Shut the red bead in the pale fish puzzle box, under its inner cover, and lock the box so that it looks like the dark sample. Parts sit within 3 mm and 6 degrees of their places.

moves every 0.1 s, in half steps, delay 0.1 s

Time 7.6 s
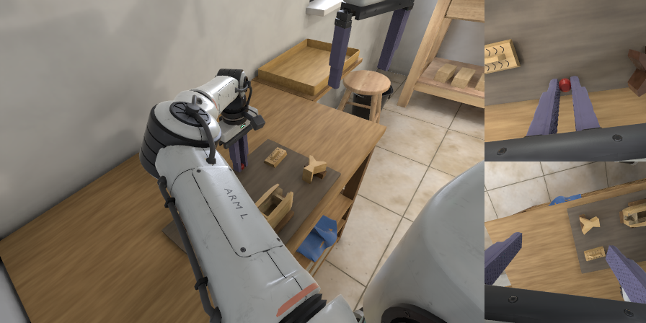C545 R557572379500600500410500456128e628519361 L488638383500600500433500426018e475552311

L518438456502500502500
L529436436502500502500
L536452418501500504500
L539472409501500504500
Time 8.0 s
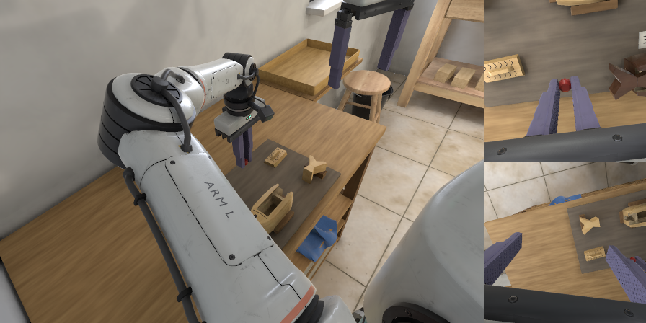C545 R557572379500600500410500456128e629518361 L492626374498600503433501426017e468538304

L540490407503500505500e478450454
L539498409501500504500e487456462
L536506416502500502500e492466471
L531510428502500502500
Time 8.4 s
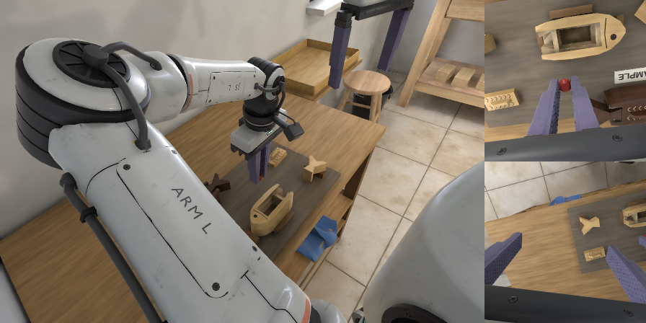C545 R557572379500600500410500456128e628519361 L501622354494600506433500426017e463527294

L524510445
L517510464500500502500
L509506483
L503502494
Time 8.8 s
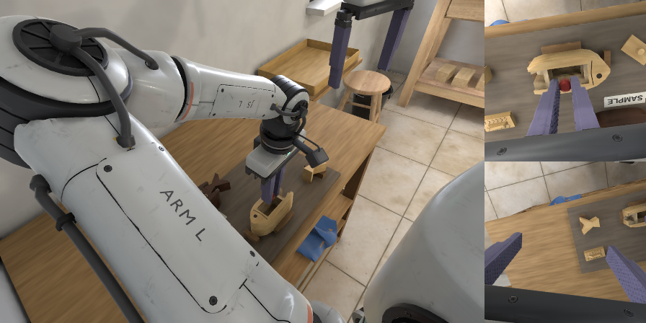C545 R557572379500600500410500456128e628518361 L506624342492599507433500426017e463523291

hold
hold
L500514500
L498528502
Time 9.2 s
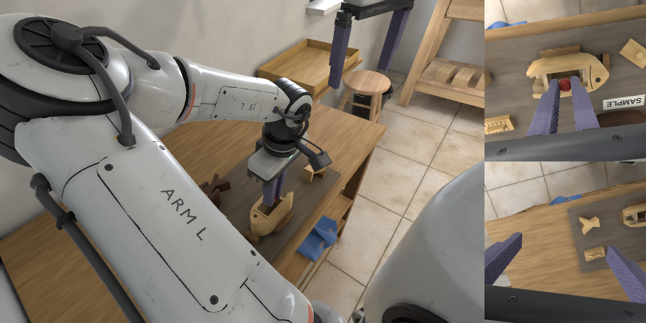C545 R557572379500600500410500456128e628518361 L507624341492599507433500426017e463523291

L498536502
L498538502
L500532500
L500522500
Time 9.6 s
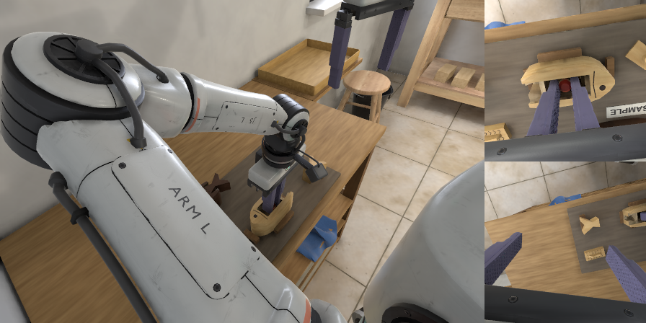C545 R557572379500600500410500456128e629518361 L506632341492599507433500426018e463526293

L500514500
L500508500
hold
L502502498
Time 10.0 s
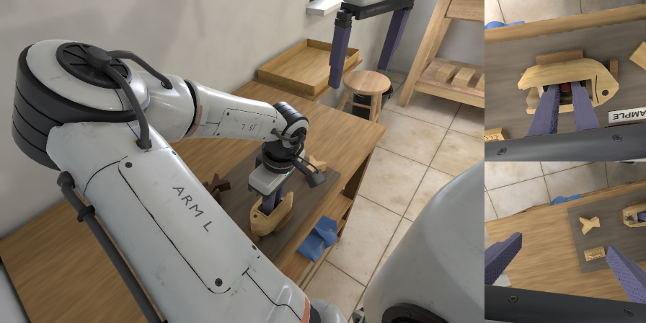C545 R557572379500600500410500456128e629518361 L506635341492599507433500426018e463528295

L502506498495500493500
L502512498490500488500
L500518500490500488500
L498520500493500493500
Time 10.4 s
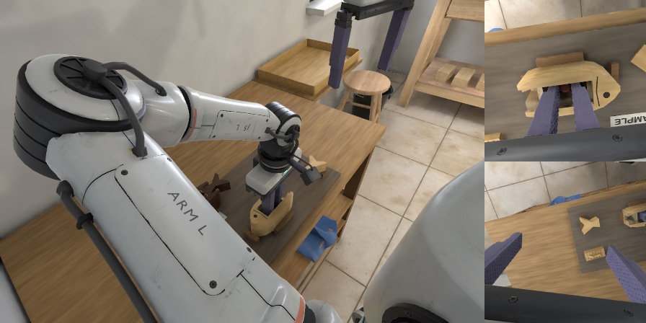C545 R557572379500600500410500456128e629518361 L506637341498600502433500426018e462531295

L498512500
hold
hold
L500502500500500500510
L500502500500500500506
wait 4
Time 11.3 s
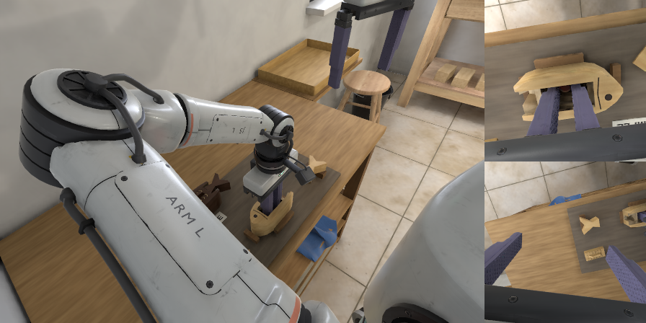C545 R557572379500600500410500456128e629518361 L506639341500600500433500426018e460534295

hold
hold
hold
hold
L500482502
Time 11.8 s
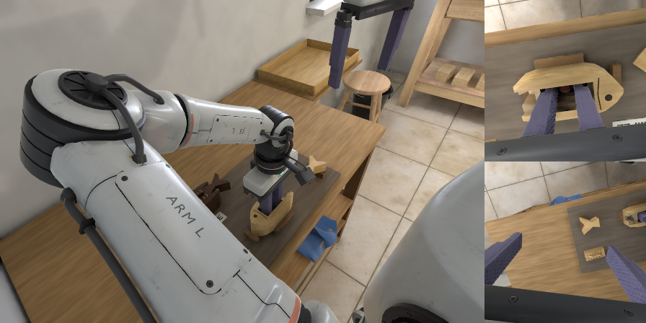C545 R557572379500600500410500456128e629518361 L506639341500600500433500426024e460534295

L500462502e502476488
L500444500e501470482
L500438498500494500504e497470477
L492452489500470498500e494470473
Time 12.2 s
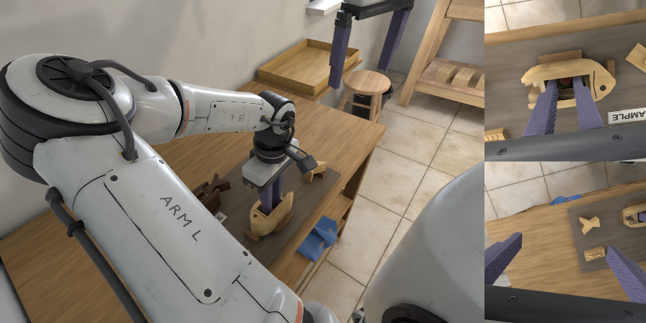C545 R557572379500600500410500456128e628519361 L506630341500600500433500426024e460530293

L481470477498442498500
L476480470498424500500
L474486468500418502500
L477492466500416500500e483488465
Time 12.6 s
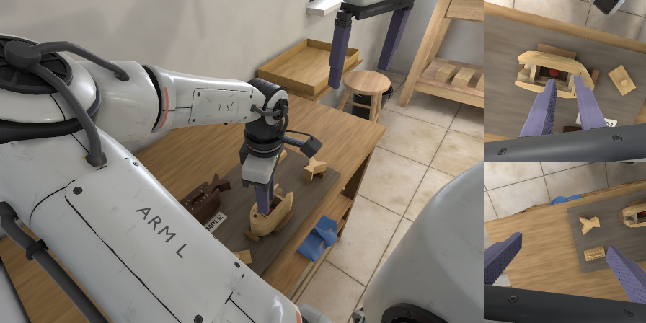C545 R557572379500600500410500456128e628518361 L502623336500600500472500404028e458523286

L475496466500414500500e475500464
L472500468498414500500e471512465
L474500468498416500500e467520465
L475500466498416500500e469518463
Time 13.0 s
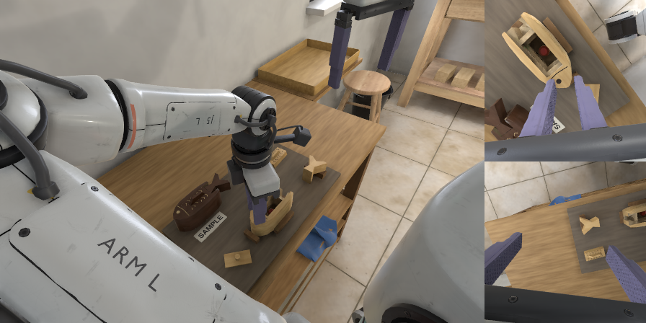C545 R557572379500600500410500456128e629519361 L497623329500600500536500407028e453523278

L474502468500416500500e469522463
L474504468500416500500e475520464
L476508470500418500500e473526464
L478516471500424502500e476530470
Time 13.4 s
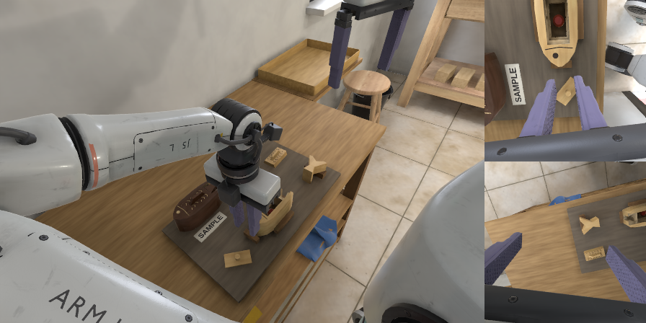C545 R557572379500600500410500456128e629518361 L491623322500600500584500446028e446527269

L480526473498430500500e475536474
L479534475498436500500e479532477
L481540477500442500500e482536481
L486540482500454502500e484540488
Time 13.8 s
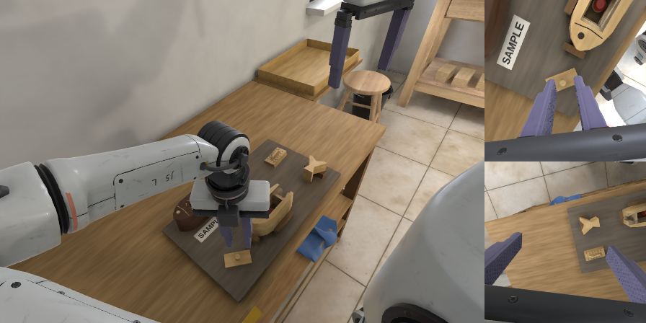C545 R557572379500600500410500456128e629518361 L487629316500600500600500494028e441534263

L492534487500468500500
L497520495500484500500
hold
L500500500
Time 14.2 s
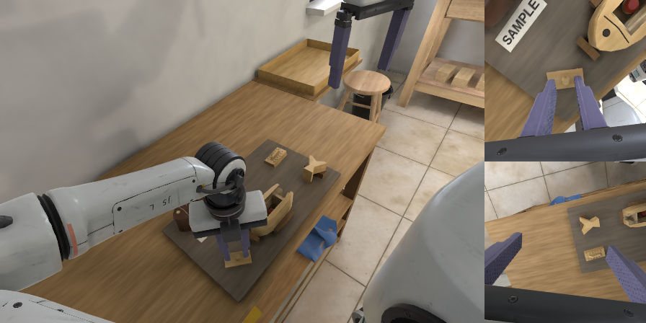C545 R557572379500600500410500456128e628519361 L485635314500600500599500515028e439541261

L500500500500500500500
L500502500
L500510500500502500500
L500520498
L502524498500502500500
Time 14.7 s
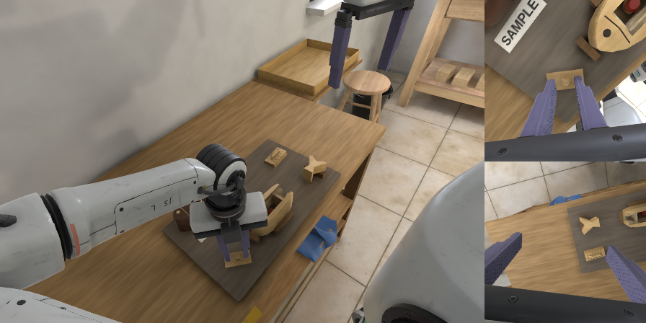C545 R557572379500600500410500456128e628519361 L485637314500600500599500514028e439541262

L502520500e497518506
L500512502
hold
L500500500
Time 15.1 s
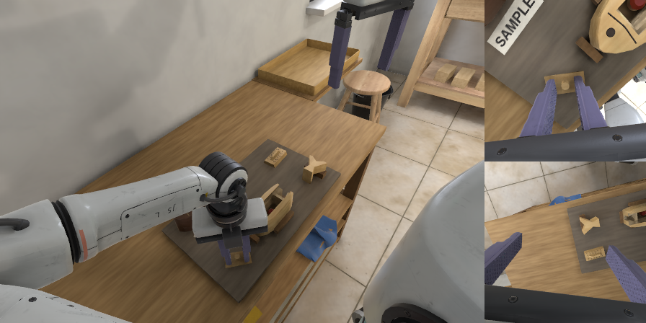C545 R557572379500600500410500456128e628518361 L485640314500600500599500513028e438544263

L500500500500500500472
L500500500
hold
hold
hold
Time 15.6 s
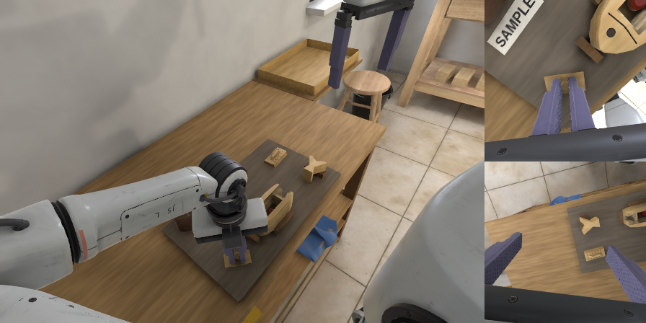C545 R557572379500600500410500456128e628519361 L485640314500600500599500513011e438544263

hold
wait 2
L500490500
L500476500
L504456503500498500500
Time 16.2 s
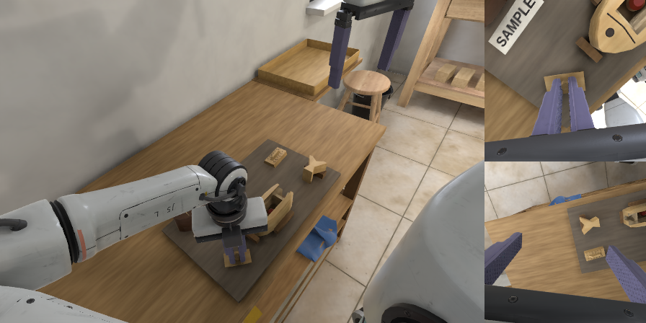C545 R557572379500600500410500456128e628519361 L485639314500600500599500513010e438544263

L507440509500494500500
L522428527502478498500
L539426550506462499500
L556448571508448499500e539454568
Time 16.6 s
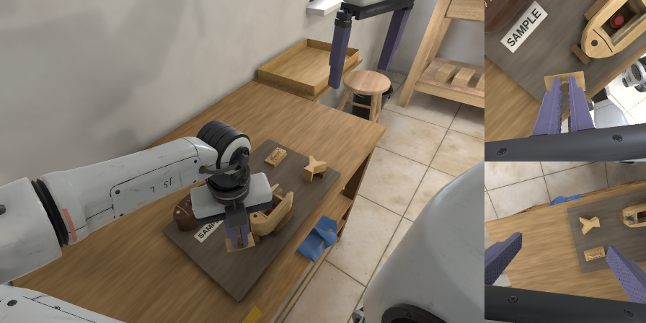C545 R557572379500600500410500456128e628519361 L489625318501600502597499525010e439539262

L567476582510440499500e550462588
L565498582510440499500e554474589
L558510573510444499500
L541518552508460501500
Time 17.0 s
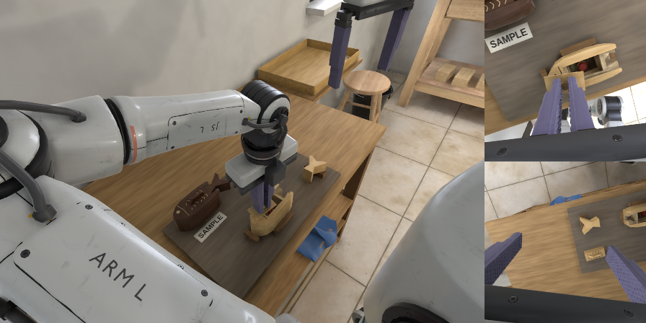C545 R557572379500600500410500456128e628518361 L504621337497600508574496567010e453530283

L524522530506478501500
L508516513504490499500
L501506504
hold
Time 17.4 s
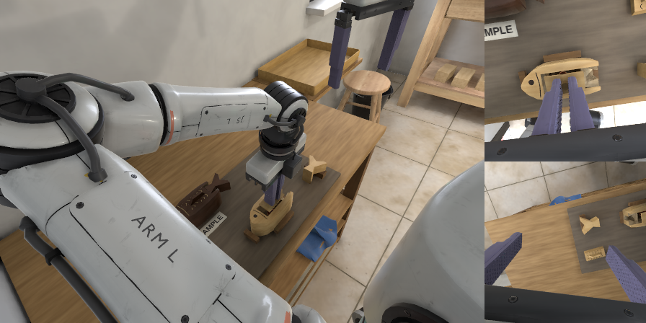C545 R557572379500600500410500456128e628518361 L507624341496599511567494574010e456531288

hold
L500502498500502502500
L502504498500504502500
hold
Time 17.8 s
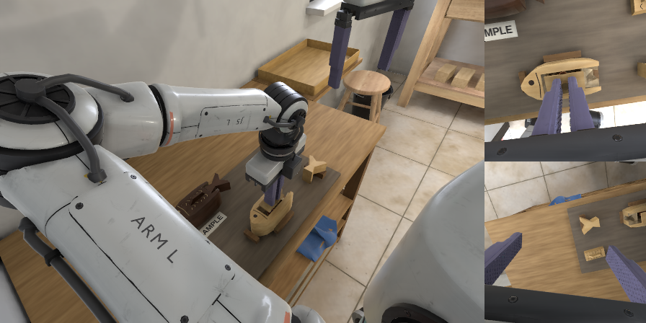C545 R557572379500600500410500456128e629518361 L507624341496599511567495574010e456531288

hold
hold
L498510500
L498520502
L498522502
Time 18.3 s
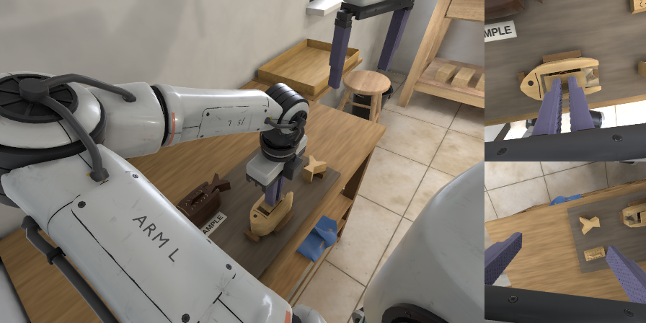C545 R557572379500600500410500456128e629518361 L507625341496599511568495573010e456531289

L500518502502500500500
L500512502
L500506500
L501504496
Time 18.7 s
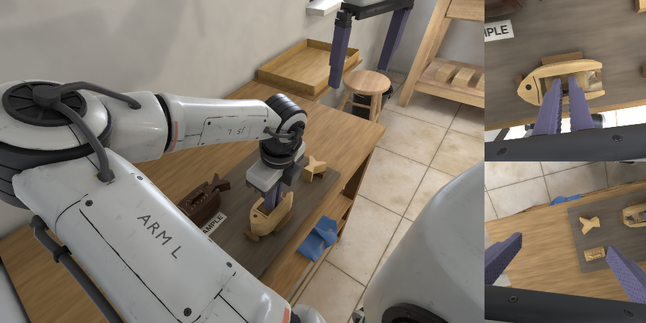C545 R557572379500600500410500456128e629518361 L507629341496599512568494573010e456533290

L501504494
L501504496496500499500
L500506498490500497500
L500512500487500494500
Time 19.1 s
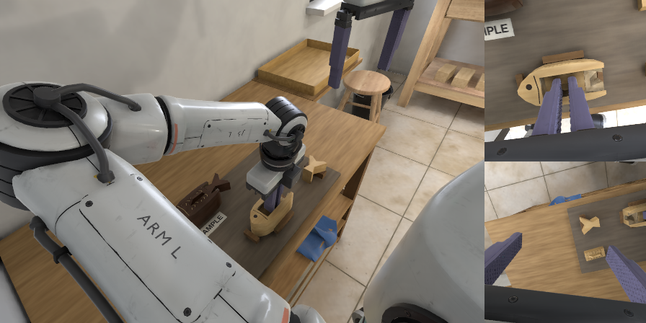C545 R557572379500600500410500456128e629518361 L507630341496599511568495573010e456533290

L500516502487500494500
L499516504490500497500
L500514502
L500508500498500500500
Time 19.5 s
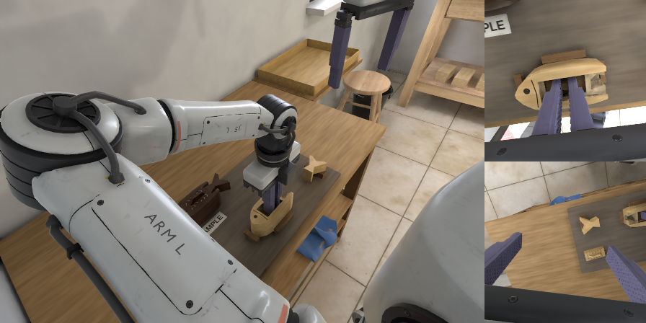C545 R557572379500600500410500456128e629518361 L507633341499600501568499573010e456537292

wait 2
L500504500
L500502500500500500510
L500502500500500500508
hold
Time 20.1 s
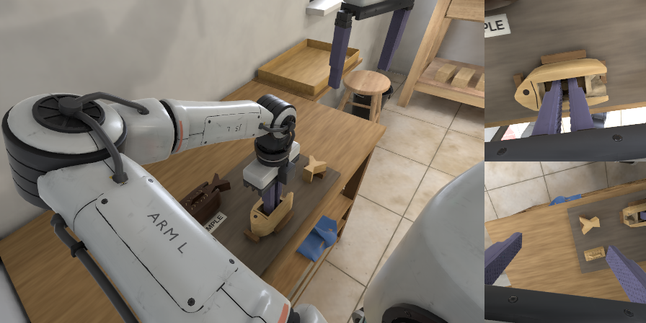C545 R557572379500600500410500456128e629518361 L507633341499600500568500573010e456537293

hold
hold
hold
hold
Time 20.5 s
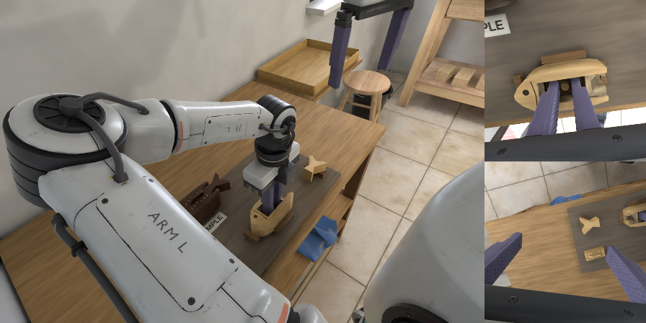C545 R557572379500600500410500456128e629518361 L507634341499600500568500573018e456538293

hold
R494508501500518500460 L500490500
R485518504500538500460 L500478500
R479526507500560500460e482494497 L500468500
R473534508500576500500e476492497 L498462500
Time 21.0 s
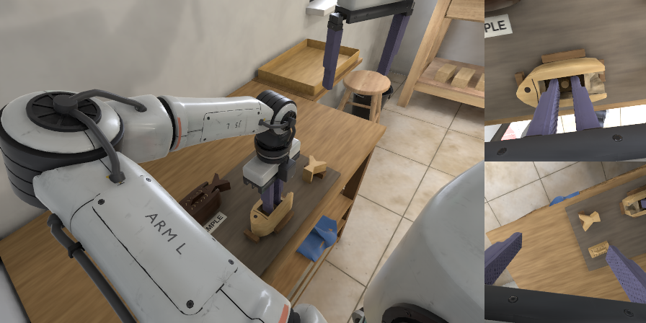C545 R555574380500600500403500475128e627518361 L507631341499600501568500573018e456537292

R469538508500584500460e472494498 L493444503
R469540508500588500460e472496498 L487428508
R468540510502590502460e470496498 L467426518
R468540510502592502460e468498497 L448436527
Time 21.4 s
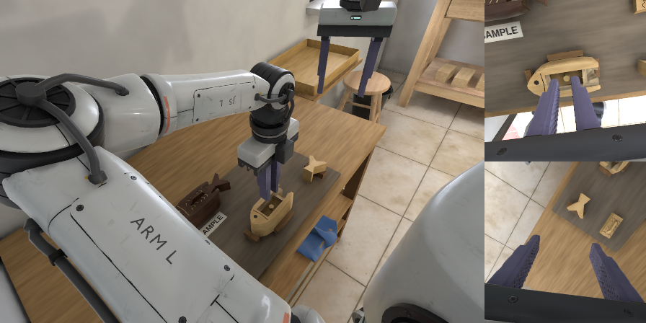C545 R548583382501600500408501538065e621517360 L504617342499600501568500573018e456531289

R466540509500592500471e466498497 L430458536
R466540509500590500500e464500497 L419478543
R468540510502590500500e464500497 L413492546
R468540510502590502500e464502495 L410498548
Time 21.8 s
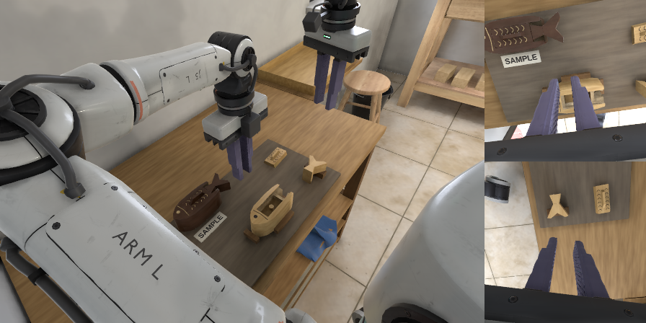C545 R541591384501600500453500588025e613517360 L489609350500600500568500573018e453531285

R468540510502592502500 L410500548500500500500
R468540510500592500500e465520505 L411502546
R468540510500590500500 L415500546
R468540510500590502500e467522505 L423500543
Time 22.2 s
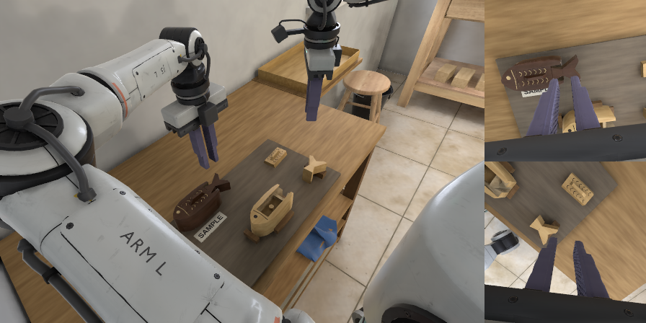C545 R535600386501600500520500598025e604519359 L469609361501600500568500573018e453535287

R469540508502592502500e467526507 L441500532
R469540508502592500500e467532507 L460500523
R466540509502590500500e465532505 L480500511
R468540510500590500500e467536505
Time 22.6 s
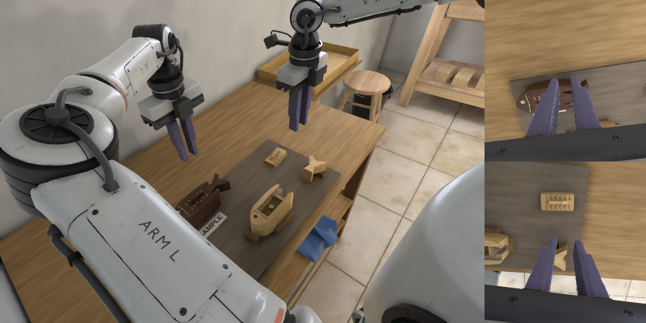C545 R528609388500600500578500563025e597525361 L458609367501600500568500573018e455539292

R468540510500592500500e465534501
R468540510502592500500e464532499
R468540510502590500500e468538499
R471542508502588500500
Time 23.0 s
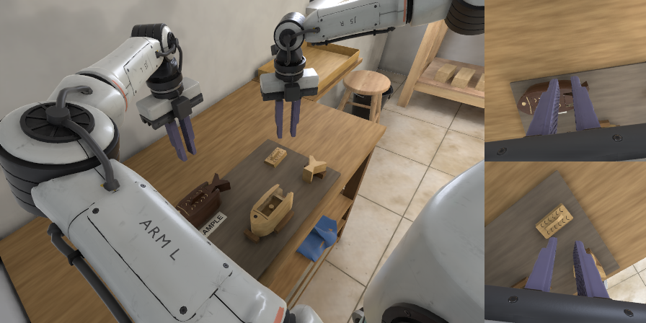C545 R520618390501600500600499499025e589532361 L457609367500600500568500573018e455539292

R473548508500582500500e468544497
R473550508500572502500e472546500
R481548505502550502500e482538501
R490540503502528500500e486526498
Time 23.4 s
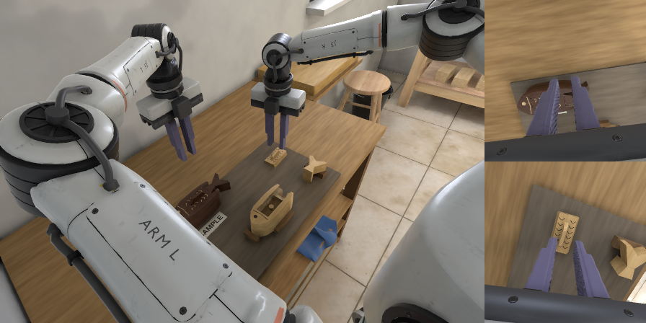C545 R515628391500600499583500445025e581542361 L457609367500600500568500573018e455538292

R496524499500512500500
L500500500
hold
hold
R500512502
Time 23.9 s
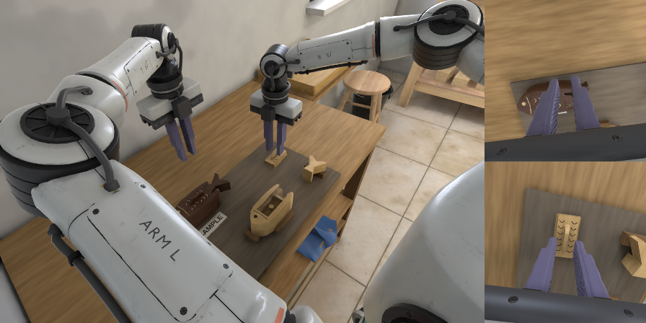C545 R514633391500600500578500438025e580546361 L457609367500600500568500573018e455539292

R502522502502500500500
R502526500
R500520500
R500512500
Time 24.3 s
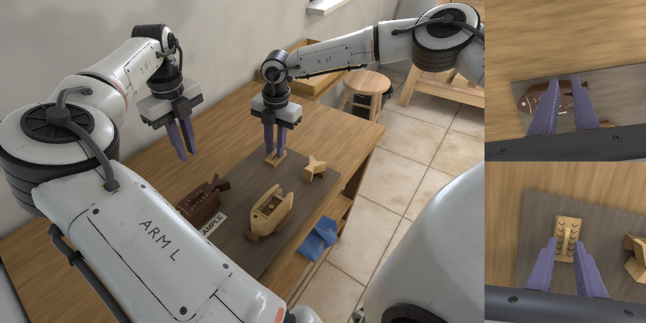C545 R514636392500600500578500438025e580548361 L457609367500600500568500573018e455539292

hold
hold
R500500500500500500474
hold
hold
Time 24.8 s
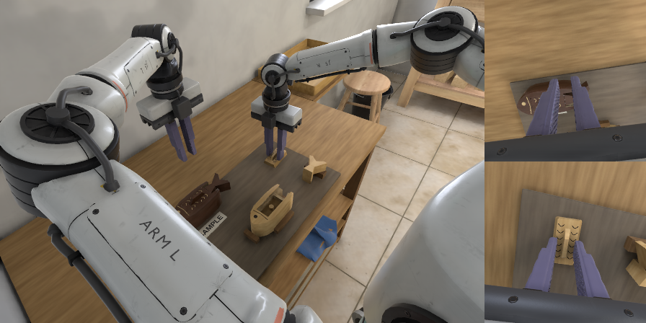C545 R514638392500600501578500438025e579548361 L457609367500600500568500573018e455539292

hold
hold
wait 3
R498490500
R500478498500496500500
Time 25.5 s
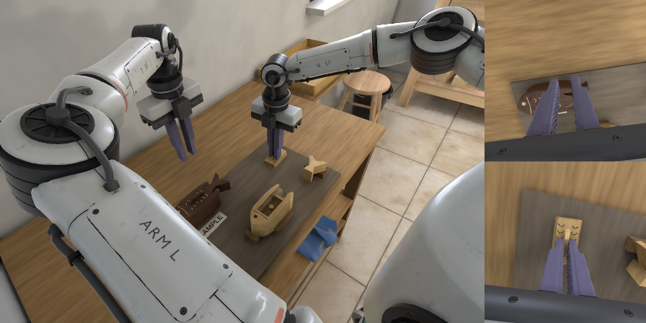C545 R514638392500600501578500438006e579548361 L457609367500600500568500573018e455539292

R503462492500478500500
R506452485500456500500
R507450477498434500500
R508452471498420500500
